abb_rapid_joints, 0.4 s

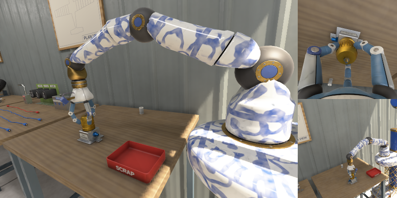R joints -6 58 2 54 -1 68 25, 675 72 945, 0 0 -100, 95 -31 0, 46, tips 0 -31 146, 25 12 146, -28 19 146. Torso joints 573. Base. Camera 131 444 1171, 48 -84 -25, -87 -48 -8
MoveAbsJ [-5.7,57.7,1.8,53.9,-1.4,68.2,25.2], vmax, fine, tool0;
g_MoveTo 46.4;
Set_thumb [0.0,-31.4,145.9];
Set_index [25.3,12.1,145.9];
Set_middle [-28.5,18.9,146.0];
Set_torso [572.9];
Set_base [0.0,0.0,0.0];

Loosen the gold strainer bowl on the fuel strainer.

MoveAbsJ [-1.1,57.5,11.8,54.9,-10.3,68.9,-23.3], vmax, fine, tool0;
g_MoveTo 31.8;
Set_thumb [0.0,2.2,129.1];
Set_index [-15.6,-6.8,117.9];
Set_middle [9.6,-6.4,120.9];
Set_base [0.0,-0.1,0.0];
